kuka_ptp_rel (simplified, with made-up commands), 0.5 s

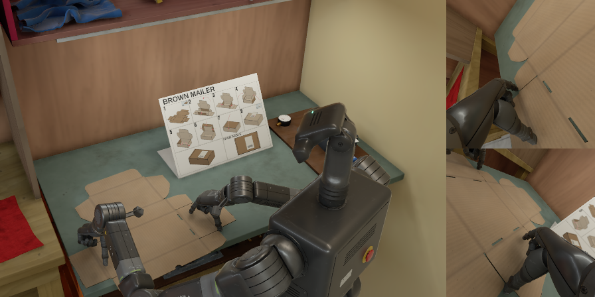R joints 29 22 -46 113 8 -84 44, 460 -69 866, 9 2 -100, 99 13 10, 73, tips 16 -14 123, 15 105 124, 6 44 75, -10 40 66, -21 39 60. L joints 47 26 -33 76 27 -76 6, 605 263 867, -7 22 -97, -97 20 11, 72, tips 15 12 123, 14 -106 123, 6 -44 75, -10 -40 66, -21 -39 60. Torso joints 327. Base. Camera -401 859 2097, 52 -61 -59, -75 -67 3

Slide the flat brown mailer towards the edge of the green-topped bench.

R: PTP_REL {A1 -1.38, A2 10.30, A3 3.27, A4 2.62, A5 10.83, A6 8.69, A7 -6.33}
R: GRIP(56.7)
L: PTP_REL {A1 -5.17, A2 -0.67, A3 -0.73, A4 12.20, A5 -6.97, A6 -9.42, A7 13.15}
L: GRIP(66.7)
L: SET_index({index_x 1.5, index_y 8.2, index_z 2.1})
